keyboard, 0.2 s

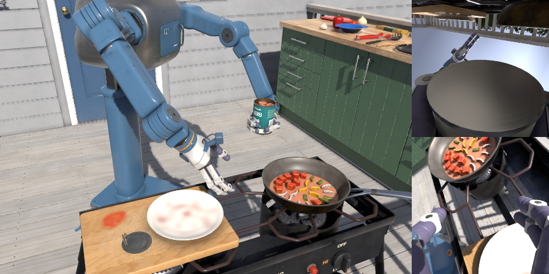R 54 504 758, 65 72 23, -1 31 -95, 93, tips 0 -56 146, 12 54 147, -12 54 147. L 187 521 1060, -29 -2 -96, 96 0 -29, 17, tips 0 25 142, 12 -10 142, -12 -9 142. Camera 1394, 0 46 89, 100 0 0

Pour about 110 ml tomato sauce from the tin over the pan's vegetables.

R> d13 f2 w41 i1 q4 l7 z8 thumb 0 -2 0 index 0 2 0 middle 0 2 0 L> x15
